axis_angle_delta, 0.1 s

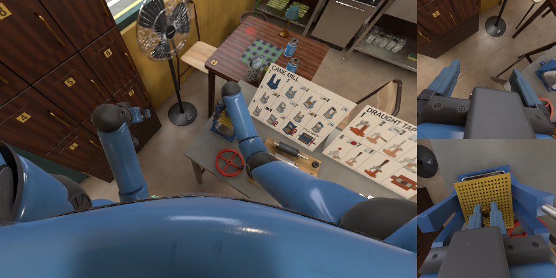R 599 -70 932, 14 -9 -99, -50 -87 0, 17. L 445 314 1125, 55 15 -82, 26 -97 0, 94. Base. Camera 91 4 1708, 43 3 -90, 7 -100 0

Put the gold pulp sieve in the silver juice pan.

right position: 0.0 0.0 -4.0; rotation: 0.46 -0.88 0.05 0.3; gripper: 0.0
left position: 0.0 0.0 0.0
base: 0.0 0.0 0.0
